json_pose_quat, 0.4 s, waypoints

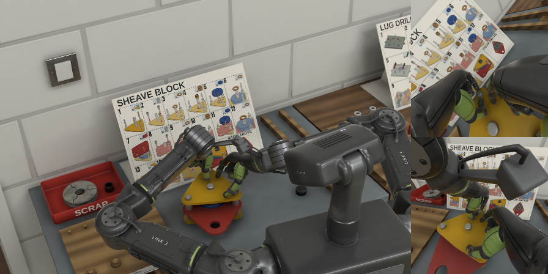R 434 131 95, 1 57 -82, 100 3 3, 44, tips 21 7 123, 15 89 124, 7 44 74, -10 40 66, -22 39 60. L 513 158 80, 0 0 -100, -98 22 0, 12, tips 17 -28 107, 17 -66 108, 6 -43 74, -10 -40 66, -21 -39 60. Base. Camera -752 471 1178, 78 -19 -60, -28 -96 -5
{"right": {"position": [0.434, 0.131, 0.095], "rotation": [0.202, -0.661, -0.690, -0.216], "gripper": 0.044, "thumb": [0.021, 0.007, 0.123], "index": [0.015, 0.089, 0.124], "middle": [0.007, 0.044, 0.074], "ring": [-0.010, 0.040, 0.066], "little": [-0.022, 0.039, 0.060]}, "left": {"position": [0.513, 0.158, 0.080], "rotation": [0.003, 0.624, -0.782, 0.001], "gripper": 0.012, "thumb": [0.017, -0.028, 0.107], "index": [0.017, -0.066, 0.108], "middle": [0.006, -0.043, 0.074], "ring": [-0.010, -0.040, 0.066], "little": [-0.021, -0.039, 0.060]}, "base": [0.000, 0.000, 0.000]}

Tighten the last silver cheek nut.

{"right": {"position": [0.432, 0.130, 0.076], "rotation": [0.207, -0.668, -0.687, -0.196], "thumb": [0.016, 0.006, 0.123], "index": [0.010, 0.085, 0.124], "little": [-0.021, 0.039, 0.060]}, "left": {"position": [0.513, 0.157, 0.079], "rotation": [0.003, 0.610, -0.793, 0.001], "gripper": 0.007, "thumb": [0.017, -0.033, 0.106], "index": [0.017, -0.061, 0.108]}}
